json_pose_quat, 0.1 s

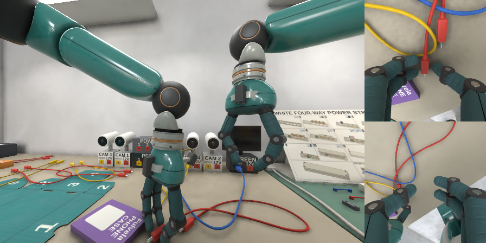R 442 -87 992, -8 3 -100, -64 -77 2, 26, tips 0 -22 145, 12 21 147, -12 21 146. L 413 78 869, -4 8 -100, -69 -72 -3, 20, tips 0 19 145, 12 -18 146, -12 -18 147. Base. Head 7 0. Camera 194 11 1063, 99 12 0, 12 -99 0
{"right": {"position": [0.442, -0.087, 0.992], "rotation": [0.002, -0.939, 0.340, 0.041], "gripper": 0.026, "thumb": [0.000, -0.022, 0.145], "index": [0.012, 0.021, 0.147], "middle": [-0.012, 0.021, 0.146]}, "left": {"position": [0.413, 0.078, 0.869], "rotation": [0.032, -0.927, 0.372, 0.034], "gripper": 0.020, "thumb": [0.000, 0.019, 0.145], "index": [0.012, -0.018, 0.146], "middle": [-0.012, -0.018, 0.147]}, "base": [0.000, 0.000, 0.000], "head": [0.119, 0.001]}

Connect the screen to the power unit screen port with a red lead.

{"right": {"gripper": 0.027, "index": [0.012, 0.021, 0.146], "middle": [-0.012, 0.021, 0.147]}, "left": {"position": [0.413, 0.078, 0.870], "rotation": [0.016, -0.928, 0.372, 0.008], "gripper": 0.026, "thumb": [0.000, 0.022, 0.145], "index": [0.012, -0.022, 0.147], "middle": [-0.012, -0.021, 0.147]}}
